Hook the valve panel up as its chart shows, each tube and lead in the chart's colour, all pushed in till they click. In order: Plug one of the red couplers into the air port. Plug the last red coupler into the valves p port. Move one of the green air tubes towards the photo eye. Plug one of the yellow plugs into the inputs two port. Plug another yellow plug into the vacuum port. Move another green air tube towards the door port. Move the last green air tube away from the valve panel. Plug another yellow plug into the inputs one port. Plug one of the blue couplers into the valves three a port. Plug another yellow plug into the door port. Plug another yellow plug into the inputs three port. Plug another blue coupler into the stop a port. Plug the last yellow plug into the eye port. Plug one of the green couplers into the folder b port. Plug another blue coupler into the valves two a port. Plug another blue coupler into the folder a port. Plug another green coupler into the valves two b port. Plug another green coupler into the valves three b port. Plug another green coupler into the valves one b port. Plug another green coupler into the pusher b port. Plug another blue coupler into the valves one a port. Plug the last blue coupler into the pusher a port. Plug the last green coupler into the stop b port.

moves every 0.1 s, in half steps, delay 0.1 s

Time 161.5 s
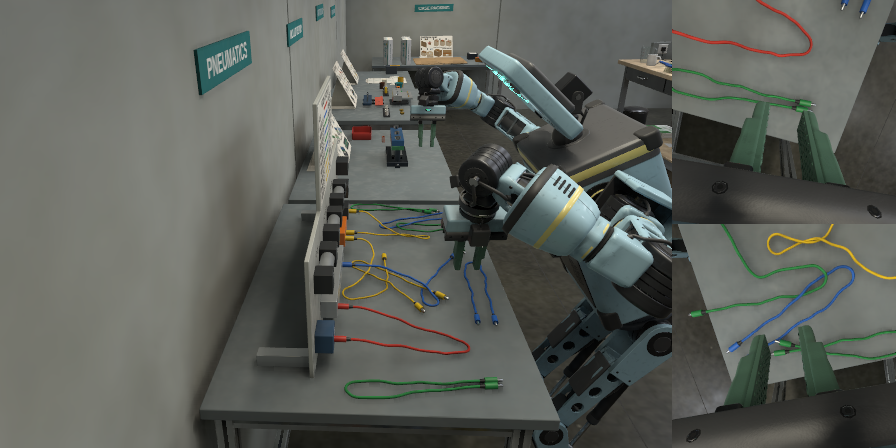C524 R574624683497597476400500509026e641604719 L562624479500597525600501499026e623607435

hold
hold
hold
R496504492500510500500
R491510483500524500500
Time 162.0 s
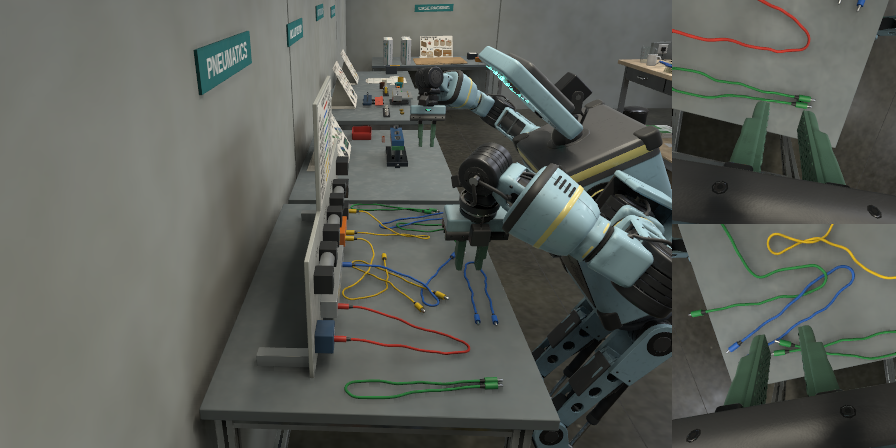C524 R574624683497597476400500509026e641604719 L562624478501597524600500497026e623607435

R482520469500542500500
R473526455502560498500e492490496
R469532446504572498500
R467534442506578496500
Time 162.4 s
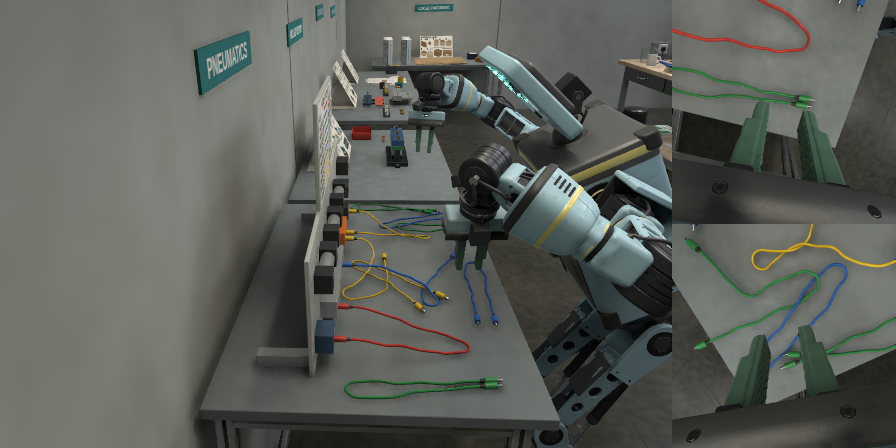C524 R570628677491597478408500539026e640604719 L562624479501597524600500497026e623607435

R466538440504582494500
R466536440504582494500e449474477
R466536440504582494500e442466469
R466534438502582494500
